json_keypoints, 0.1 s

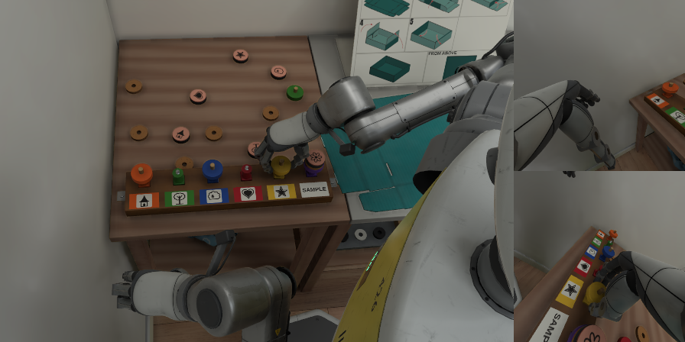R 353 -322 845, -1 1 -100, 86 52 -1, 37, tips 14 23 134, 26 76 135, 7 78 135, -11 45 61. L 409 45 927, 19 -29 -94, -86 -51 -2, 104, tips 9 10 133, 25 -112 135, 6 -113 135, -11 -113 131. Base. Camera 202 209 1718, 19 -48 -86, -88 -47 7
{"right": {"points": [354.6, -323.3, 964.5, 328.8, -336.9, 844.7, 377.7, -307.5, 844.4], "thumb": [14.1, 23.3, 134.1], "index": [26.5, 75.7, 135.4], "middle": [6.9, 77.7, 135.3], "ring": [-10.8, 45.3, 60.7]}, "left": {"points": [386.2, 80.3, 1039.0, 356.0, 13.9, 925.5, 462.3, 77.0, 927.6], "thumb": [8.8, 9.9, 133.1], "index": [24.9, -112.4, 134.9], "middle": [6.5, -112.6, 135.3], "ring": [-11.4, -113.3, 131.3]}, "base": [0.0, 0.0, 0.000]}

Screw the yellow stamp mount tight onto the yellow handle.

{"right": {"points": [353.3, -323.2, 964.7, 331.8, -323.6, 844.8, 374.3, -322.2, 844.7], "thumb": [15.1, 45.3, 129.1], "index": [24.8, 64.6, 132.4], "middle": [6.9, 65.3, 131.4], "ring": [-10.8, 47.1, 59.9]}, "left": {"points": [386.4, 81.1, 1038.8, 356.3, 14.7, 925.2, 462.6, 77.8, 927.4]}, "base": [-0.1, 0.0, 0.000]}
